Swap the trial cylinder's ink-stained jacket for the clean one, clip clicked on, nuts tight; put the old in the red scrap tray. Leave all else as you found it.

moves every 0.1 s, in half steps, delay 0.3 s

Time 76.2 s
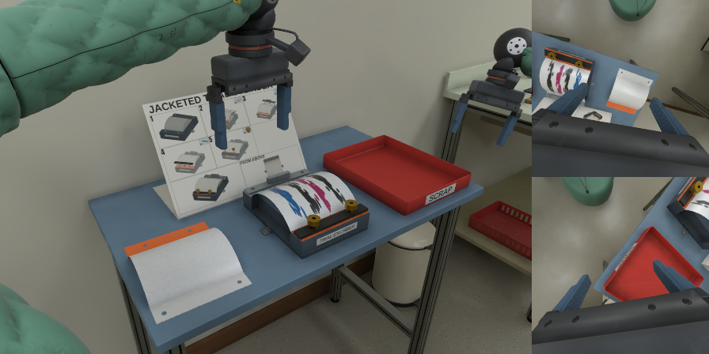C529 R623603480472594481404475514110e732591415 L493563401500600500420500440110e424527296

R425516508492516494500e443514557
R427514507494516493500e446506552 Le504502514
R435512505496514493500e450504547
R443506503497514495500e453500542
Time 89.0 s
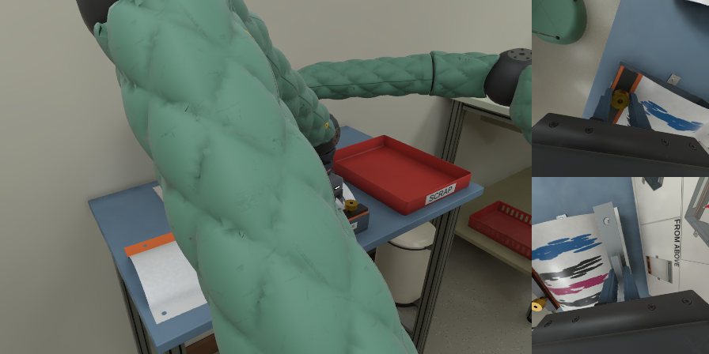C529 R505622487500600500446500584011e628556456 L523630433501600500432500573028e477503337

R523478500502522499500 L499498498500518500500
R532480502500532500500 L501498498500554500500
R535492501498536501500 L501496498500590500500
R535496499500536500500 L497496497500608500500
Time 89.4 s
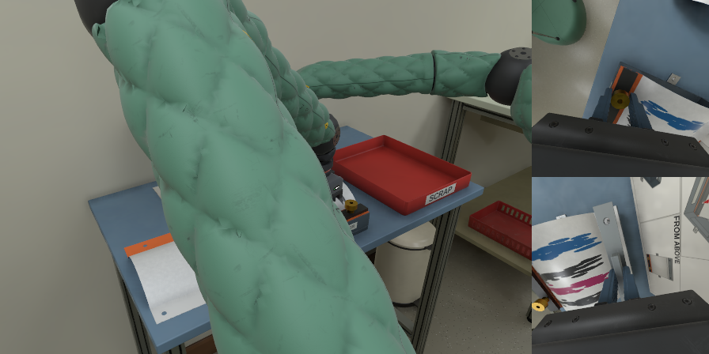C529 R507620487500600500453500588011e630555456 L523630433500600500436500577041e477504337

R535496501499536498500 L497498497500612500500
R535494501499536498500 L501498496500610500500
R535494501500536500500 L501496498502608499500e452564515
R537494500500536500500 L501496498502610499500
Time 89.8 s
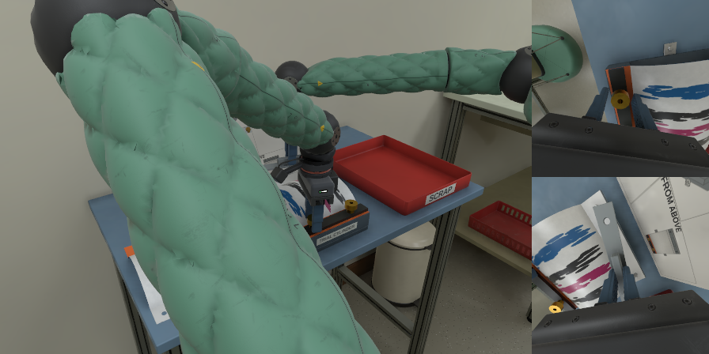C529 R515620488500600500478500598011e637554455 L522630433500600499504501600041e464514338

R537496500500536500500e518502499 L499496498500612500500
R535498501502536499500e516498498 L499500498500610500500
R535496501501538498500 L499498498500612500500
R535496501499538498500 L501498496500610500500e471560514
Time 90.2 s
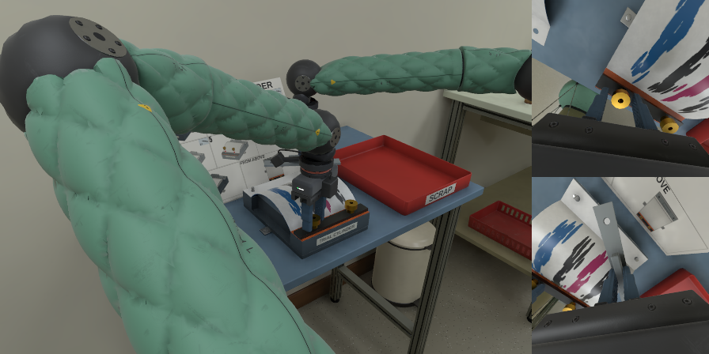C529 R523620489500600500505500600011e645554454 L523630433500600500575500567041e454525338

R535494501500538500500 L501498496500610500500
R538494502500536500500 L499498498500612500500e476556513
R537496500500536500500 L499498498499612498500
R535496501500536500500 L499496498499612498500
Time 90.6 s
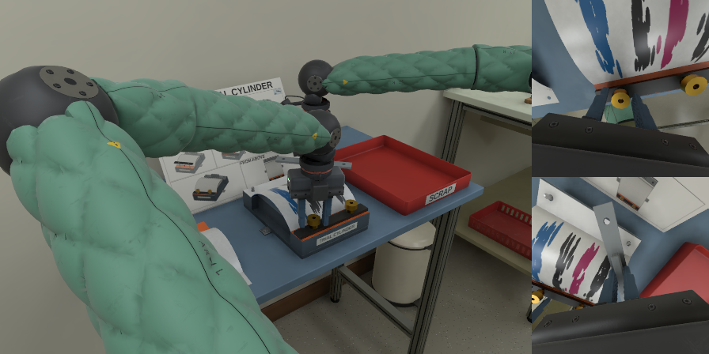C529 R530620490500600500532500595011e652553453 L523630433499600500600501492041e447535339

R535496501500538500500 L499498496500612500500e482550511
R535494501499538498500 L499498496502612499500
R535494501499536498500 L501496498500612500500
R535496501500536500500 L501498496500610500500e491546513
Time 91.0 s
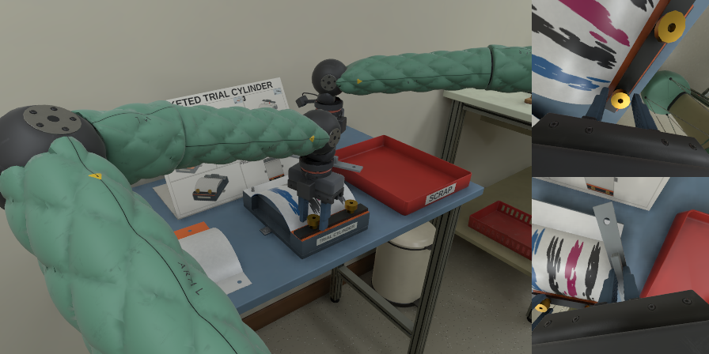C529 R538620491500600500556500583011e659553452 L522631433500600500562500421041e442545340

R535504501500536500500 L499498498500610500500
R533520499500532500500e512508499 L501496498500608500500
R527538501501528498500 L499498498500608500500
R516562500502518499500 L499498496500612500500e494538510
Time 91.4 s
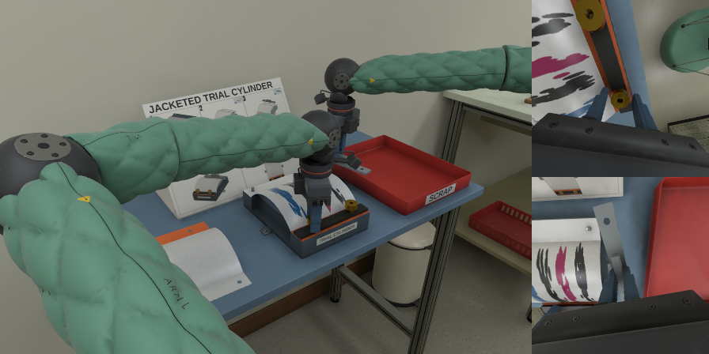C529 R546620491500600500577501564011e666554450 L523630433500600500484500401041e439552340

R503580497 L497498497500610500500
R501576496500500500500 L499496498500610500500
R501560496 L499498498500610500500e499536511
R499538498 L501496498500610500500
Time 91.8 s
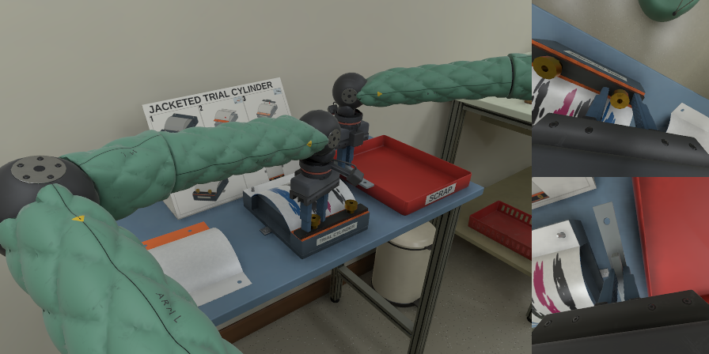C529 R549633492500600500584500554011e668557451 L522630433500600500418500443041e437559341

R499524498 L501496496500602500474
R499512496 L501496496500562500500
R501508496500500500515 L499498496500512500500
L499498498500454500500e508490506
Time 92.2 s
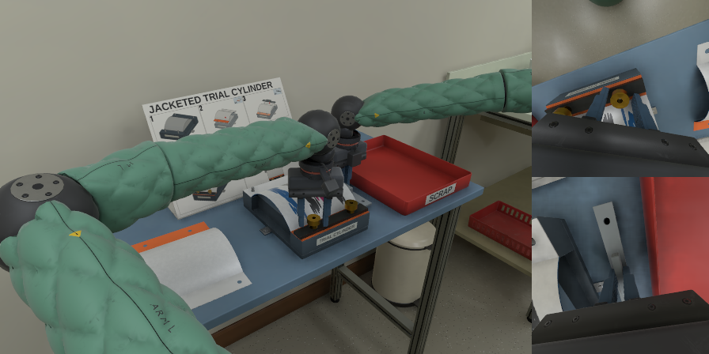C529 R550644492500600500584500554011e667562452 L523630433500600500402500518041e436564341

R501500498 L499498498500410500500
R499498498 L499498498500392500500
L499498498500386500500
L499498498500386500500e512480505
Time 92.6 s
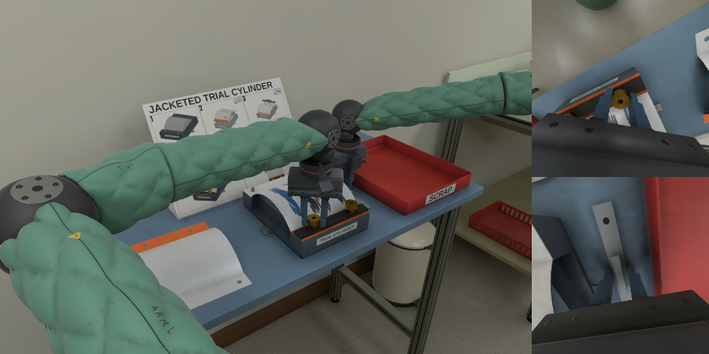C529 R550645492500600500584500554026e667562452 L523630433500600500400500496028e436562341

L498498499500388500500
L498498499500390500500
L497498497500388500500e514476505
L497498497500388500500
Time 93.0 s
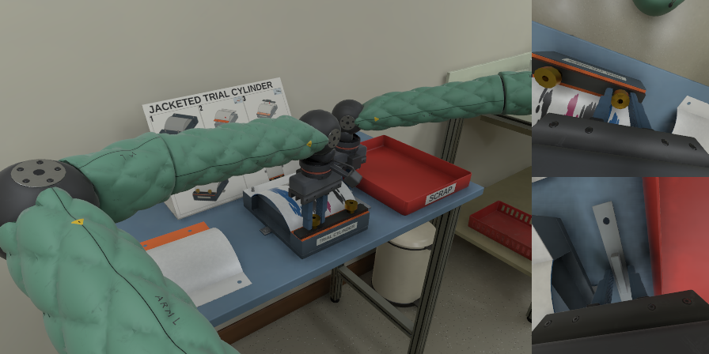C529 R550645492500600500584500554026e667562452 L523630433500600500435500424028e438557341

L497498497500390500500
L497498497500390500500e519474507
L497498497498388501500
L497498497498388501500
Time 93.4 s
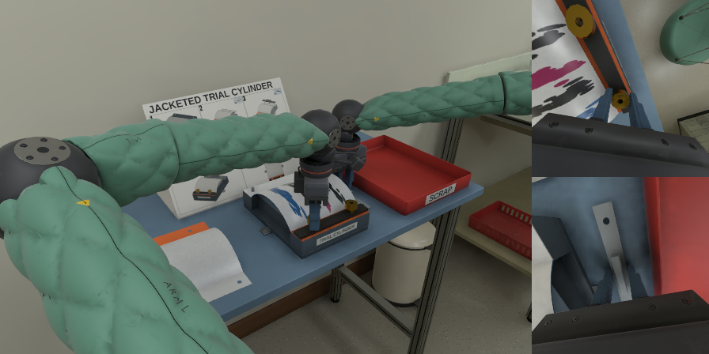C529 R550645492500600500584500554027e667562452 L523630433500600500511500401028e440550340

L497498497498390501500e522470506
L497498495498390501500
L498498494498388501500
L498498494498388501500
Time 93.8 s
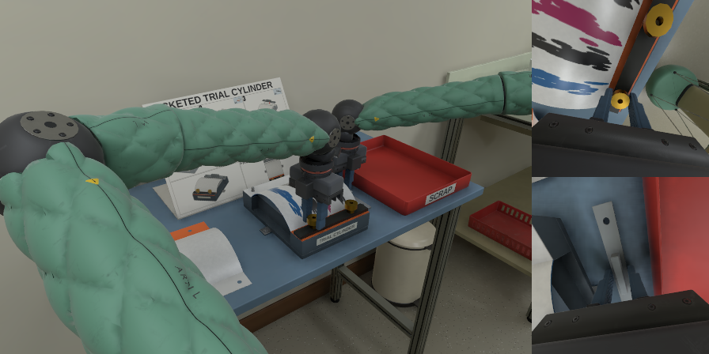C529 R550645492500600500584500554026e667562452 L523630433500600500580500441028e443542340

L498498494498390501500e533464508
L498498494498388501500
L498498494498388501500
L498498494498390501500
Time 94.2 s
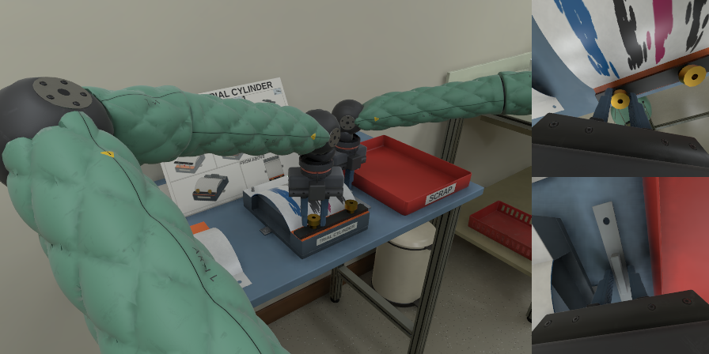C529 R550645492500600500584500554026e667562452 L523630433500600500598500518028e448533339

L498498494498388501500e544458511
L501498496498390501500
L501498496498390501500
L501498496498390501500
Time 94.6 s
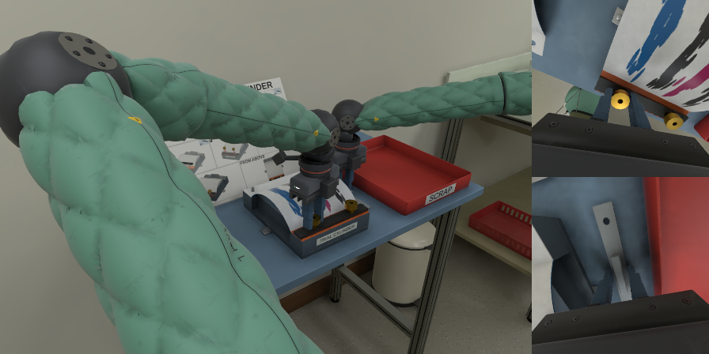C529 R550645492500600500584500554026e667562452 L523630433501600500553499585028e456522338

L499498496498390501500
L499498496498388501500
L499498496499396502500
L499498496499434502500
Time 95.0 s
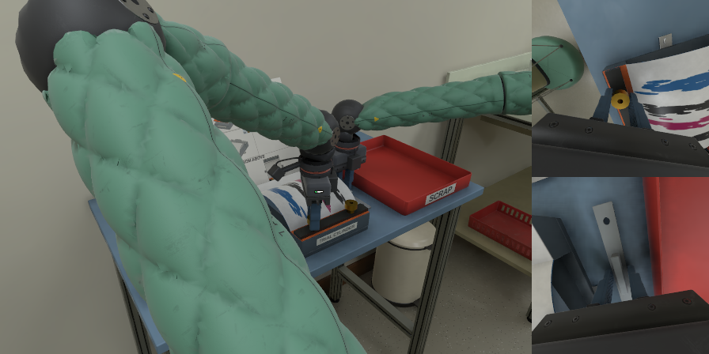C529 R550645492500600500584500554026e667562452 L523630433501600500476500597028e466511337

L499498496498476501500
hold
hold
R499474496 L499498498500508500513
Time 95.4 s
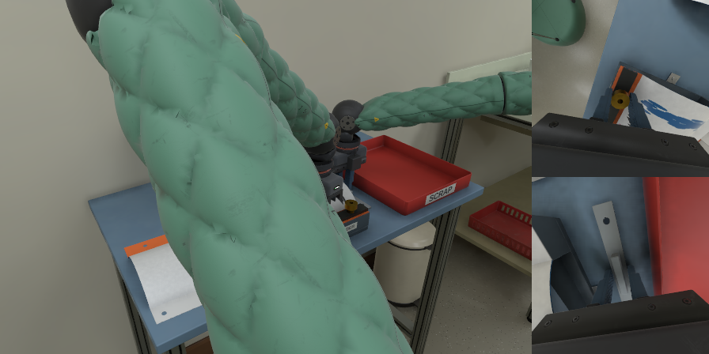C529 R550646492500600500584500554026e667562452 L523630433500600500432500573028e475505337

R499452498e491486498 L499498498500520500500
R499430498e493478496 L499498498500554500500
R499422496e495478495 L499496496500590500500
R499426496e493482498 L499496496500608500500
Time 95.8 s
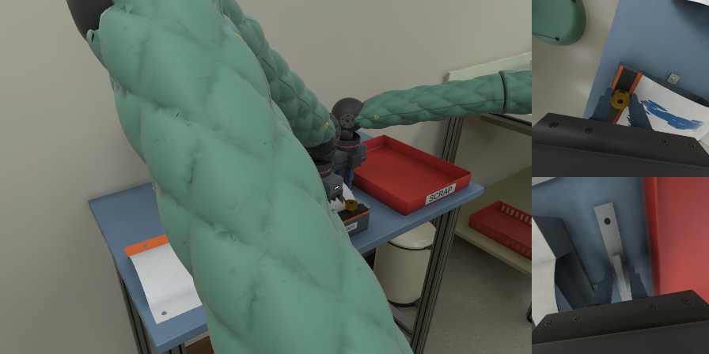C529 R550641492500600500584500554026e667560452 L523630433500600500436500577041e475505337

R499444496e492490500 L499498496500610500500
R501460498e490494501 L501498498500610500500
R501472498e488496501 L501498498500610500500e457564516
R501480498 L499496498500610500500
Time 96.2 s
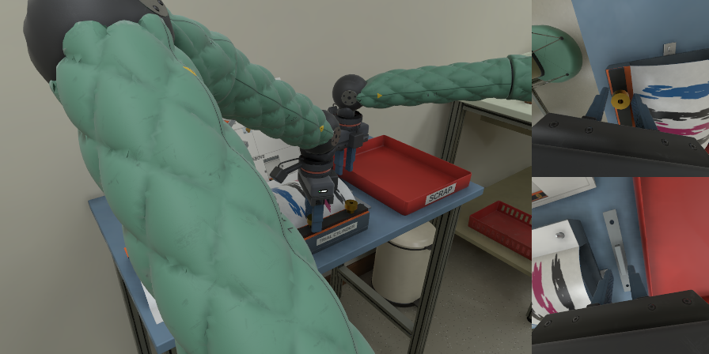C529 R549627492500600500584500554026e668555450 L522630433500600500503500600041e462515338

R499486498 L501496498500610500500
L499498496500612500500
R499496496 L499498496500608500500e471558514
L499498496499610498500
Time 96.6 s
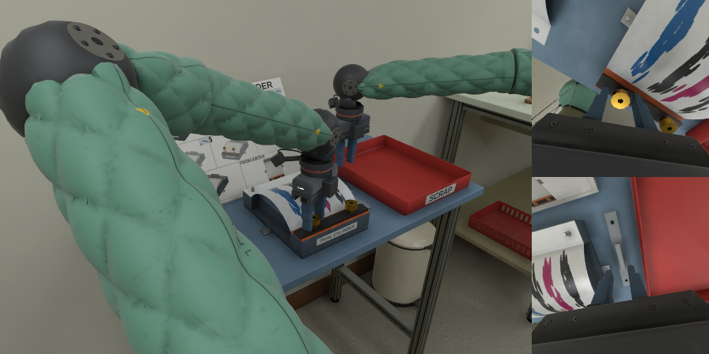C529 R550623492500600500584500554026e669554450 L523630433500600500575501566041e453527338

L501498498499612498500e477556515
L499498498502612499500
R499496498 L501498498502612499500
L499498496500608500500
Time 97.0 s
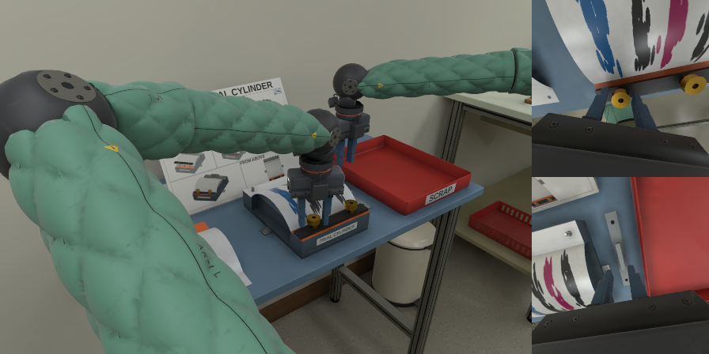C529 R550623492500600500584500554026e669554449 L522630433500600499600500491041e446537339

L499496498500610500500e487548514
L501496498500612500500
L501498498500610500500
L501498498500610500500e491544511
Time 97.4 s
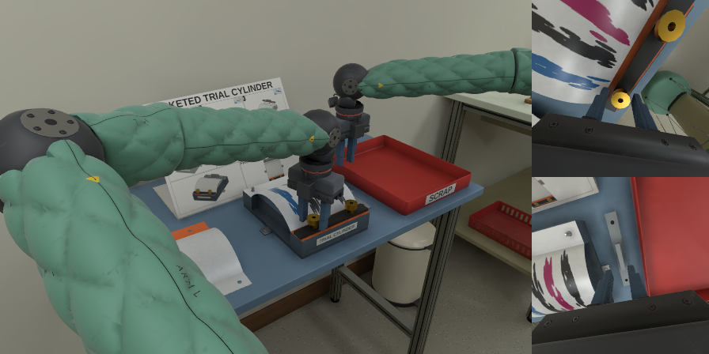C529 R549623492500600500584500554026e669554450 L522630433500600500561500421041e442545340

L499498496500612500500
L499496496500610500500
L499498496500612500500e495540512
L499498498500610500500
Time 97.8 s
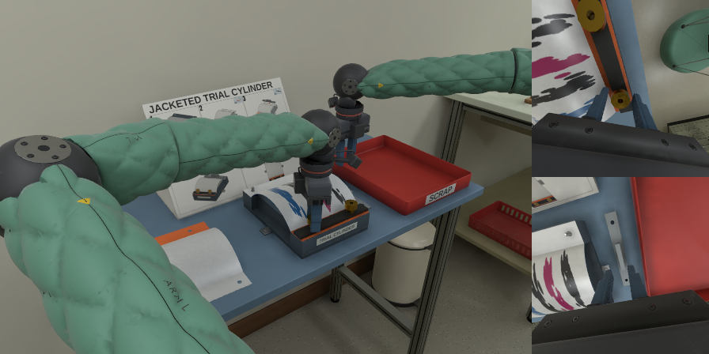C529 R550623492500600500584500554026e669554450 L523630433500600500485500401041e439553340

L499498498500608500500
L499498498500612500500e497540511
L499496498500610500500
L501496496500608500500
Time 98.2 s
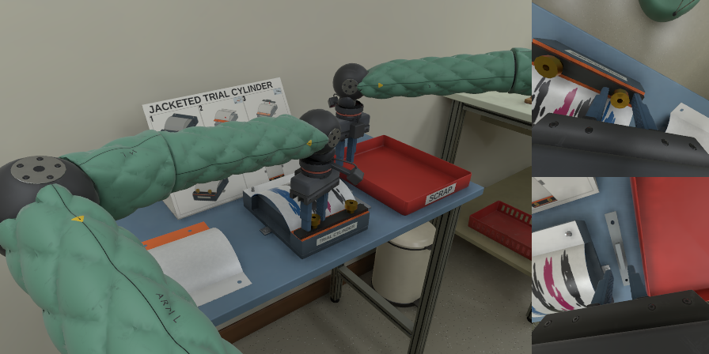C529 R550623492500600500584500554026e669554449 L523630433500600500417500444041e437560341

L501498496500600500474e501530510
L501498496500562500500
L499498498500510500500
L499496498500454500500
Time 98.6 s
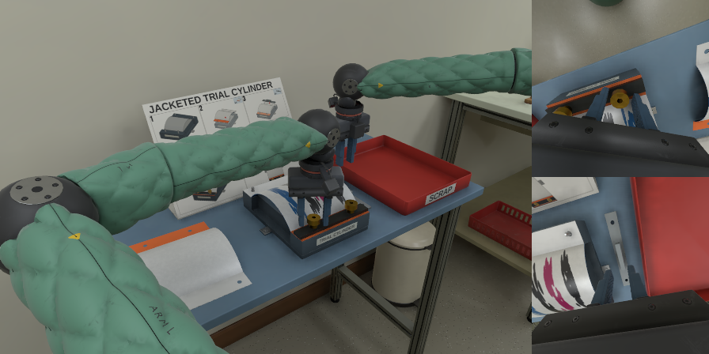C529 R550623492500600500584500554026e669554449 L523630433500600500402500519041e435565341

L499496498500410500500
L499496498500392500500e510482506
L499496498500388500500
L499496498500388500500
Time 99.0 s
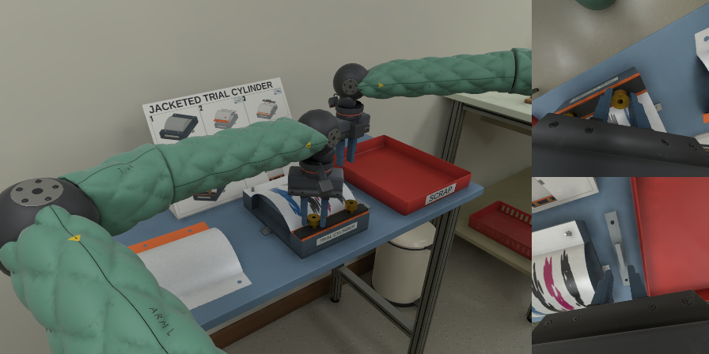C529 R550623492500600500584500554026e669554449 L523630433500600500400500495028e436564341

L498496499500388500500e512480505
L498496499500388500500
L498496499500390500500
L497496497500388500500e516476506
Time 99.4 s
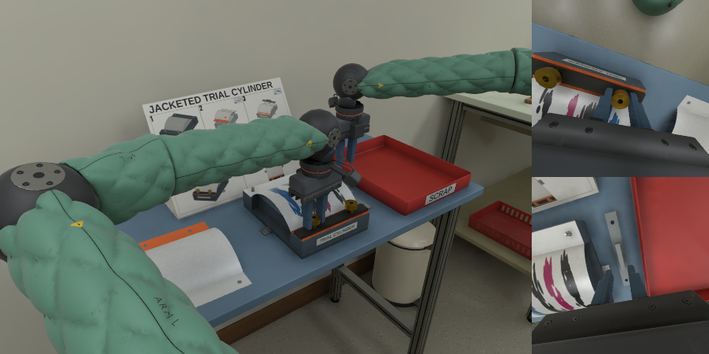C529 R550623492500600500584500554026e668554450 L523630433500600500436500423028e437558341

L497496497500390500500
L497496497501386502500
L497496497499388502500e521472509
L497496497498390501500
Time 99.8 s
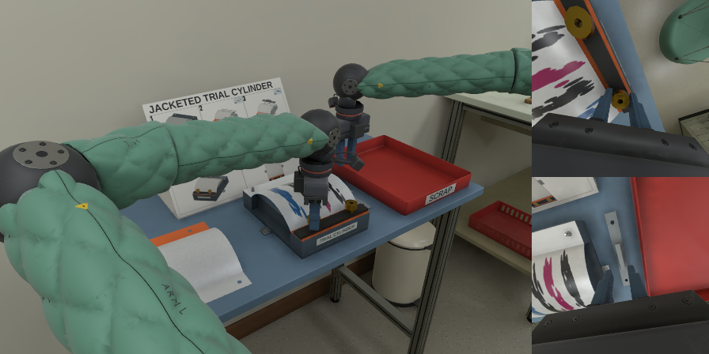C529 R550623492500600500584500554026e668554450 L523630433501600500512500401028e439551340

L497496497500388500500e522468506
L497496495500388500500
L498496494500388500500
L498496494498388501500e527468507
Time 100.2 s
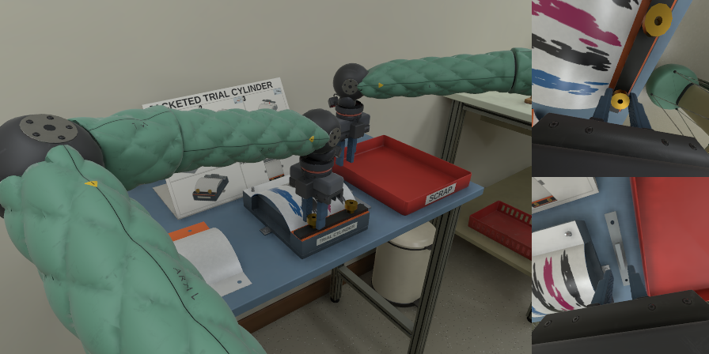C529 R550623492500600500584500554026e668554450 L523630433500600500580500440028e443543340

L498496494498386501500
L498496494498386501500
L498496494498386501500e536462509
L498496494498390501500
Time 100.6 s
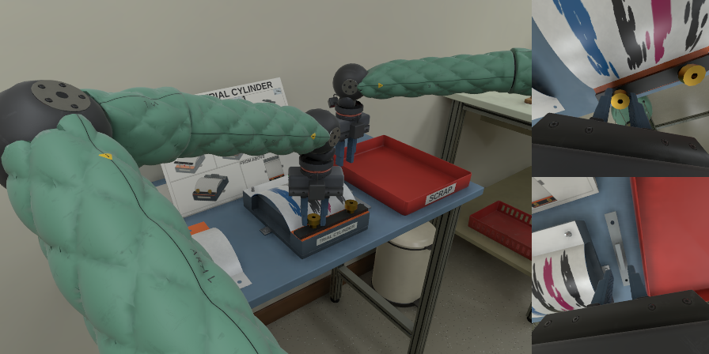C529 R549623492500600500584500554026e668554450 L523630433500600500598500517028e447534339

L500498494499390502500
L500498494499390502500
L501498496500390500500e550460509
L501498496500390500500
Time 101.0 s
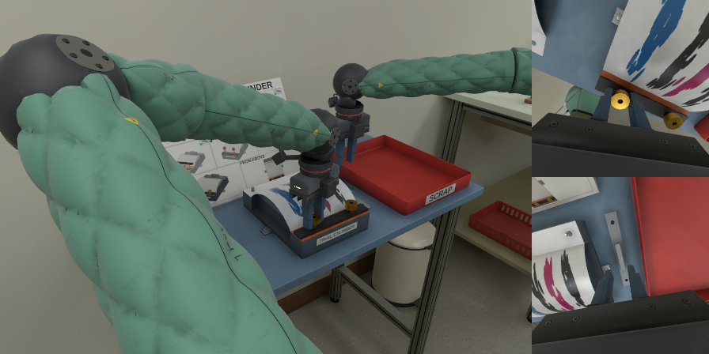C529 R550623492500600500584500554026e668554450 L523630433500600500553500584028e455524338

L501498496498390501500
L501498496498390501500
L499498496498396501500
L499498496498434501500
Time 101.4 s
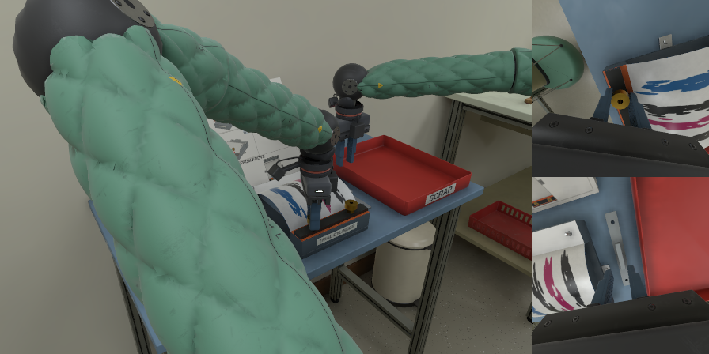C529 R550623492500600500584500554026e668554450 L523630433501600500475500597028e465512337

L499498498500476500500
L499498498500496500500
hold
L499498498500502500513
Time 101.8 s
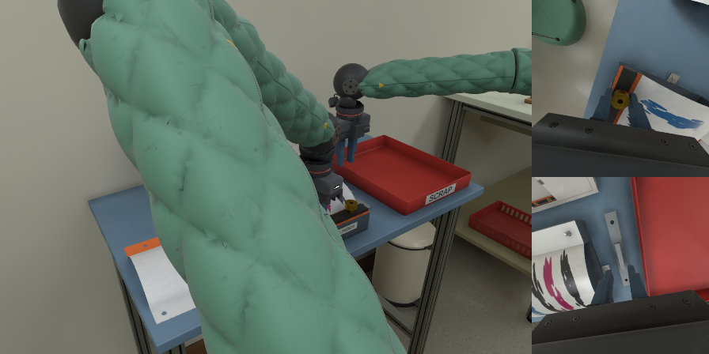C529 R550623492500600500584500554026e668554450 L523630433500600500432500573028e474506337

L499498498500508500500
L499496498500518500500
L499496496500554500500
L501496496500590500500
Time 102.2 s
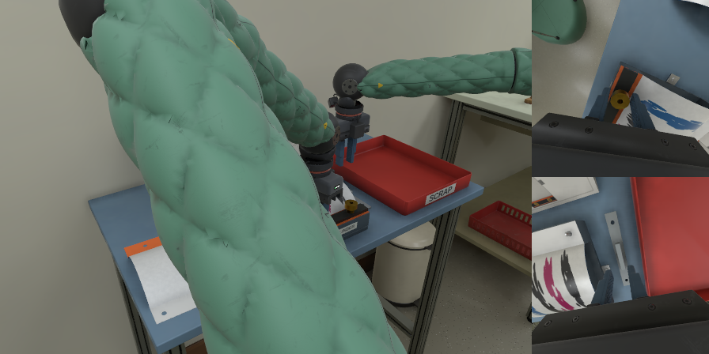C529 R550623492500600500584500554026e668554450 L523630433500600500433500574041e474506337

L499498496500608500500
L499498498500612500500
L499498498500612500500
L501496498502610499500
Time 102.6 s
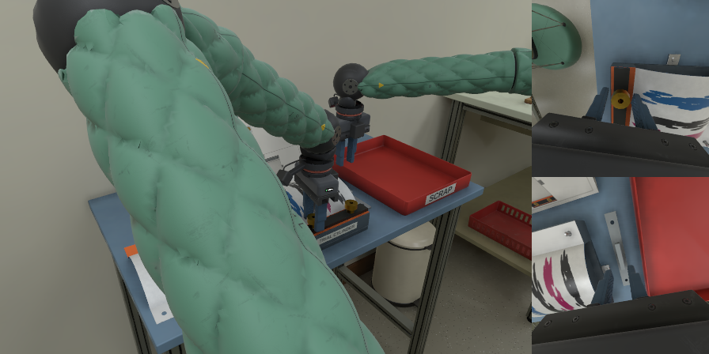C529 R549623492500600500584500554026e668554450 L523630433500600499483501598041e464514337

L501496496502608499500e462560514
L501498496500612500500
L499498498500610500500
L499498498500612500500e469562515
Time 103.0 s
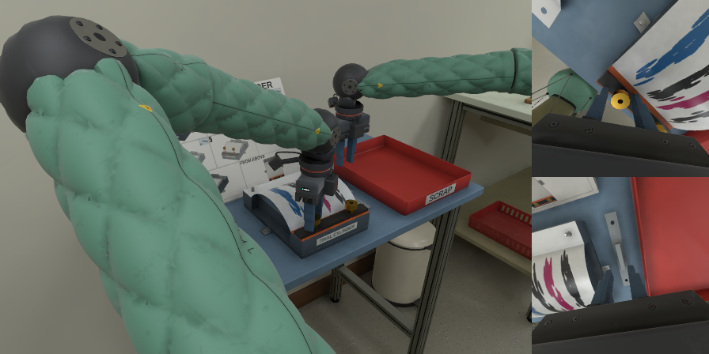C529 R550623492500600500584500554026e668554450 L523630433500600500560500580041e454525338

L499498498500610500500
L499496498500610500500
L501498496499610498500e481554513
L501498496499612498500
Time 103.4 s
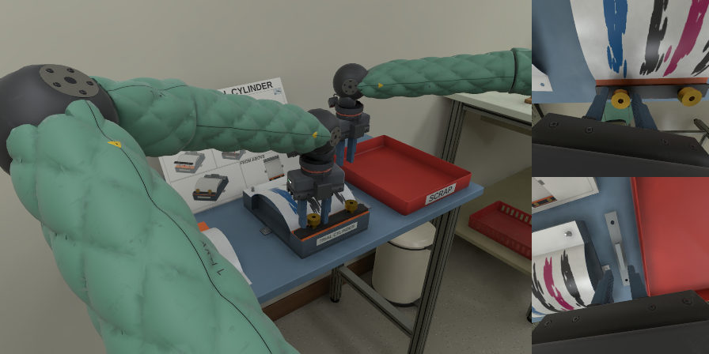C529 R549623492500600500584500554026e668554450 L523630433499600500599501511041e447535339

L501496498500612500500
L499498498502610499500e485550512
L499498498502612499500
L499498496500612500500
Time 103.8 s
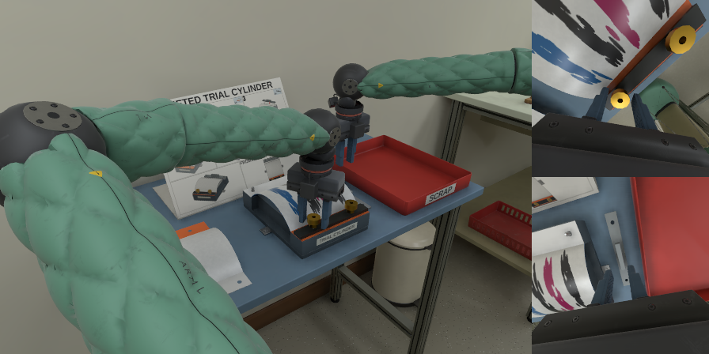C529 R550623492500600500584500554026e669554449 L523630433500600500576500436041e442544340

L499496496500610500500e493544512
L499496498500608500500
L501498498500610500500
L501498498500610500500e495540512
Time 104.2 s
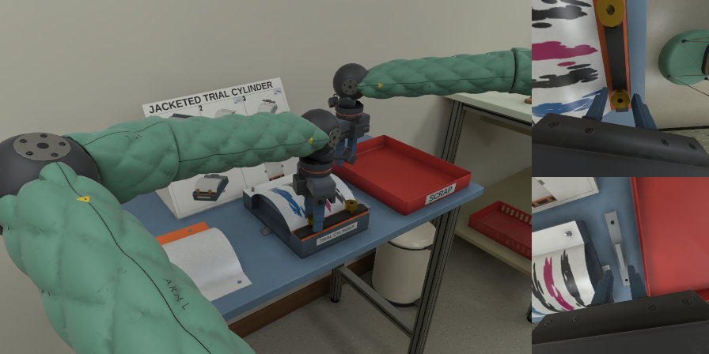C529 R549623492500600500584500554026e669554450 L522630433500600500505500400041e439552340

L499498496500608500500
L499496496500608500500
L499498498500610500500e499534511
L499496498500610500500
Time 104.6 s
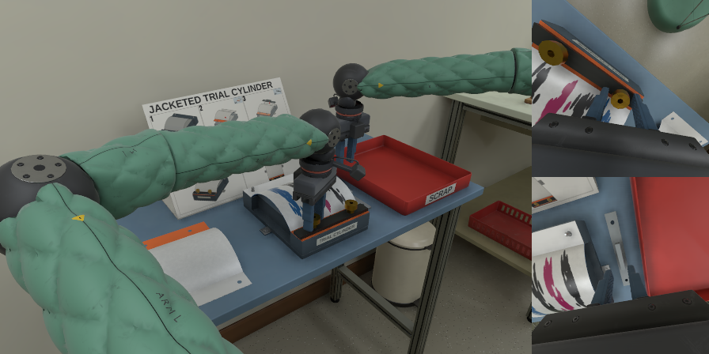C529 R550623492500600500584500554026e669554450 L523630433500600500430500428041e437558341

L501498498500610500500
L501498498500602500474
L499498496500562500500
L499496496500510500500
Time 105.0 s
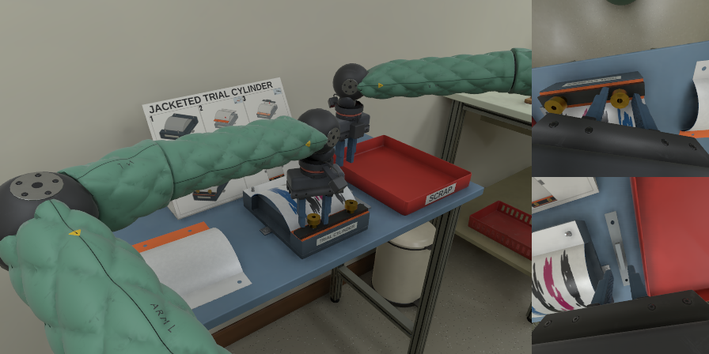C529 R550623492500600500584500554026e669554449 L523630433500600500400500500041e436564341

L499496496500454500500e508492506
L499496496500412500500
L499496496500392500500
L499496496500386500500e509480504
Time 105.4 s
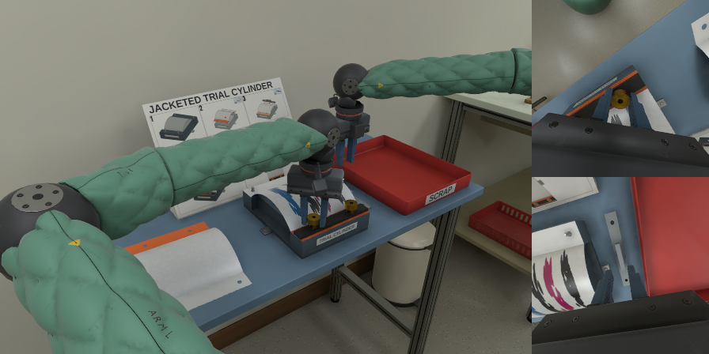C529 R550623492500600500584500554026e669554449 L523630433500600500401500514029e435565342

L499496496501384502500
L499496496501388502500
L499496496500388500500e512484507
L499496496500386500500
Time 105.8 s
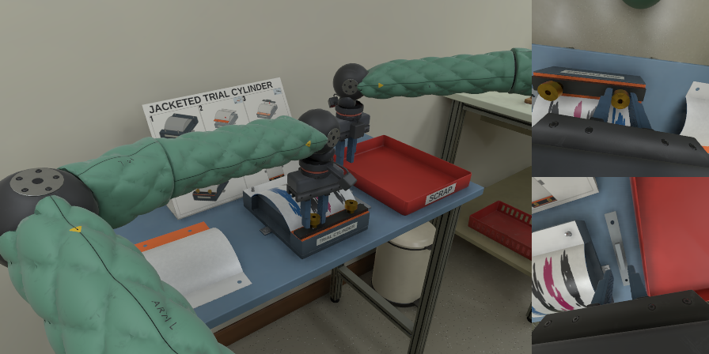C529 R550623492500600500584500554026e669554450 L523630433500600500421500438028e437559341

L499496496500388500500e514476505
L499496496500386500500
L499496496500386500500
L499496496500386500500e518472505
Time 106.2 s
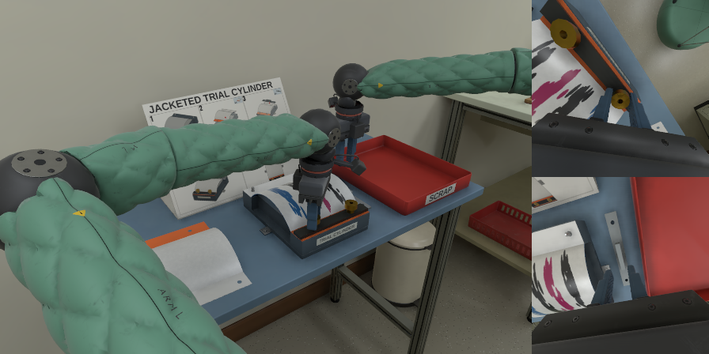C529 R550623492500600500584500554026e668554450 L523630433500600500490500400028e438554340

L499496496498388501500
L499496496498388501500
L499496496500390500500e522470506
L499496496500386500500
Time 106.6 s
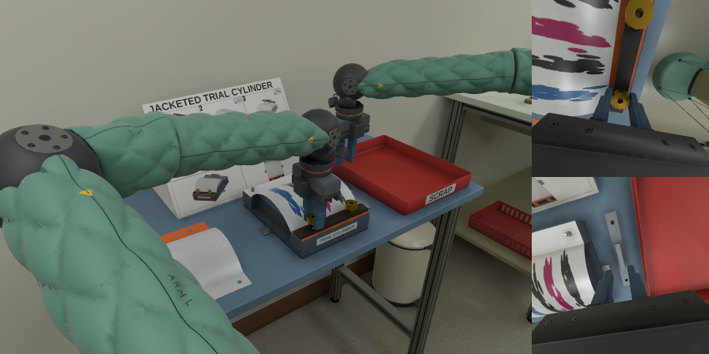C529 R550623492500600500584500554026e669554450 L523630433500600500567500426028e441546340

L499496496500390500500
L499496496500390500500e529466509
L499496496498390501500
L499496496498388501500
